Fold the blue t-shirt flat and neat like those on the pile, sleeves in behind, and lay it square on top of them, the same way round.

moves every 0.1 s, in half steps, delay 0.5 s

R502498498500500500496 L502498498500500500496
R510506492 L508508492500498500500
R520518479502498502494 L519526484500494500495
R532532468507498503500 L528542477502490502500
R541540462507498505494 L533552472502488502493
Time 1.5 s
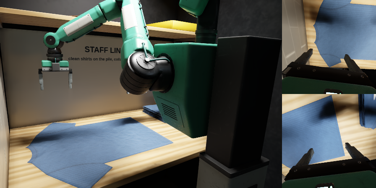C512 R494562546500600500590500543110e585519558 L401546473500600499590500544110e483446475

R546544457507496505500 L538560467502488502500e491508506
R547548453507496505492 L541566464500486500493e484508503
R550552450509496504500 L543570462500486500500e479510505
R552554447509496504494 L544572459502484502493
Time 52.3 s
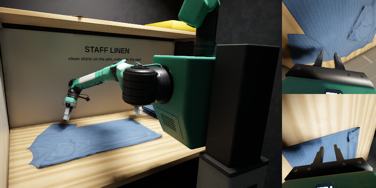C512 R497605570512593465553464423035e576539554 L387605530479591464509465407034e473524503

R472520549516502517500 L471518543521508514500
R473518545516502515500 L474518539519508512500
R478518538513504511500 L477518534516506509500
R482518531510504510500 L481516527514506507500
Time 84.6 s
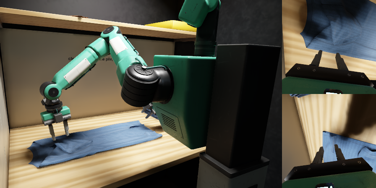C512 R508600555455580540560560447038e614525561 L412597453511599508578486561047e465485490

R493502514495468485500
R493504514495468485500e469490499
R490504512497466484500
R490502512498466484500
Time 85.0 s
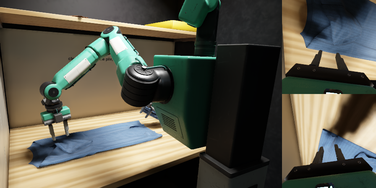C512 R505602558456587522578549462038e613517561 L412597453511599508578486561047e465485490

R492504512498466484503
R492504512498466484500
R492504512500466484500
R492504512500468484500
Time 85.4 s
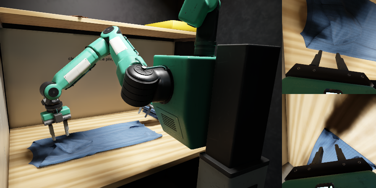C512 R504603561462592510589539477041e610515560 L412597452511599508578486561047e465485490

R492504512502468483500
R493504514505468485500
R491504514505466485500
R493504514505466485500
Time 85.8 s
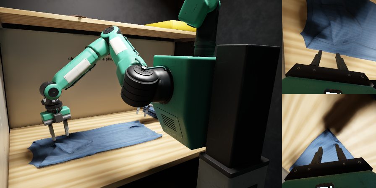C512 R501604565473596499596527503044e601517560 L412597452511599508578486561047e465485490

R492504512507468484503
R493504514509468486500
R493504514508470488500
R495502507505480493500
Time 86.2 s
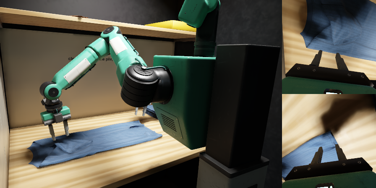C512 R499605568485599496595515526044e593519559 L412597452511599508578486561047e465485490

hold
R504496499502500500500
R504496499
R502498500
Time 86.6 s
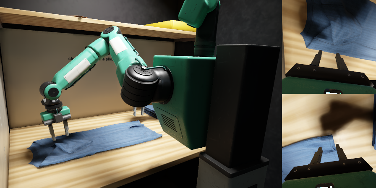C512 R497607571497600498587503549047e585520557 L412597452511599508578486561047e465485490

hold
hold
hold
Re491496498
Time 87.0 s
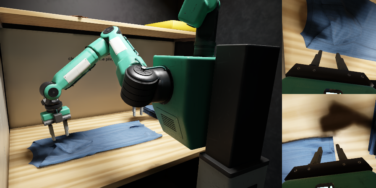C512 R497607571500600500584500554047e583520557 L412597452511599508578486561047e465485490

R502500500
Re491498498 L502500500e493498504
Re492498500 Le489494505
Re491492498 Le487492505
Re489494498 L502502498e487494505
Re489492498 Le485492505
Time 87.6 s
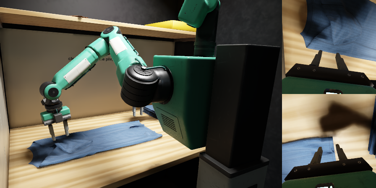C512 R497607572500600500584500554047e583519557 L412597452511599508578486561047e465485490

Re489490496 L502498498500500502500e483490506
Re487488497 Le483488506
Re487488497 Le482490504
Re489490496 Le482492504
